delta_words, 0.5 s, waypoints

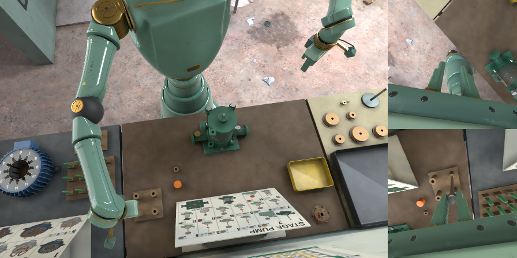R -242 868 34, -2 100 0, -99 -2 -17, 16. L 403 763 543, 0 100 1, -73 0 -69, 29. Base. Camera 1078, -2 93 36, 100 2 0

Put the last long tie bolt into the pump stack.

R right 40 up 90 away 40 close 16 L away 1 ccw 57 B500500501
